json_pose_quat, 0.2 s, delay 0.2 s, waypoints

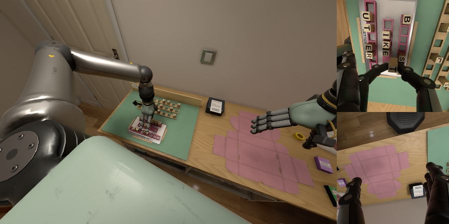R 436 -212 377, 0 0 -100, 0 100 0, 126, tips 0 -75 145, 23 74 147, 0 74 147, -23 74 147. L 422 326 113, -7 0 -100, 99 14 -7, 13, tips 0 16 145, 23 -84 143, 0 -14 147, -23 -89 140. Base. Head 28 53. Camera 120 36 714, 53 28 -80, 47 -88 0
{"right": {"position": [0.436, -0.212, 0.377], "rotation": [0.001, 0.000, -1.000, 0.000], "gripper": 0.126, "thumb": [0.000, -0.075, 0.145], "index": [0.023, 0.074, 0.147], "middle": [0.000, 0.074, 0.147], "ring": [-0.023, 0.074, 0.147]}, "left": {"position": [0.422, 0.326, 0.113], "rotation": [0.026, -0.656, -0.754, 0.024], "gripper": 0.013, "thumb": [0.000, 0.016, 0.145], "index": [0.023, -0.084, 0.143], "middle": [0.000, -0.014, 0.147], "ring": [-0.023, -0.089, 0.140]}, "base": [0.000, 0.000, 0.000], "head": [0.488, 0.919]}

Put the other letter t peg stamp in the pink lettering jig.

{"right": {"position": [0.436, -0.212, 0.376]}, "left": {"position": [0.351, 0.359, 0.105], "rotation": [0.031, -0.653, -0.756, 0.031], "gripper": 0.001, "thumb": [0.000, 0.008, 0.142], "index": [0.023, -0.089, 0.139], "middle": [0.000, -0.001, 0.142], "ring": [-0.023, -0.090, 0.140]}, "base": [-0.001, 0.001, 0.000], "head": [0.480, 0.918]}
